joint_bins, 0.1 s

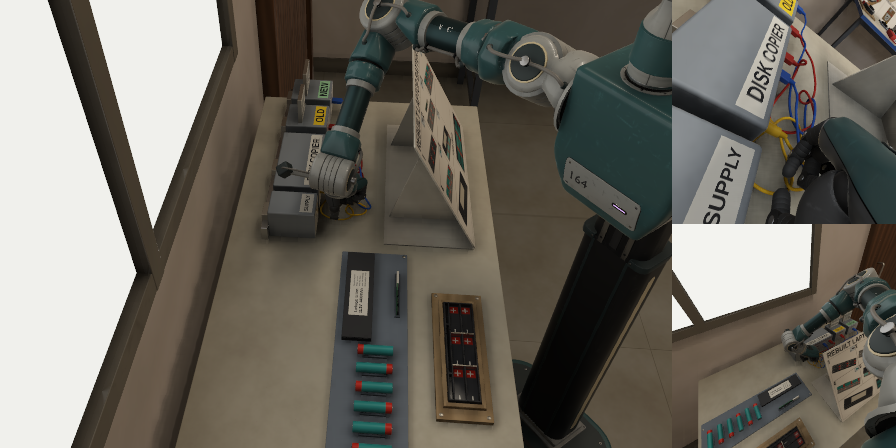R joints 34 83 -75 111 -117 92 -5, 253 -451 28, -1 0 -100, -76 -65 0, 4, tips 18 33 107, 18 61 108, 6 44 74, -10 40 66, -21 39 60. Torso joints 740. Base. Camera 826 384 1012, -39 -58 -71, -83 56 1

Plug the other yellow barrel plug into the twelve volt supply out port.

128 127 128 126 129 127 128 13 128 128 128 128 128 128 128 128 128 128 128 128 128 128 128 128 128 128 128
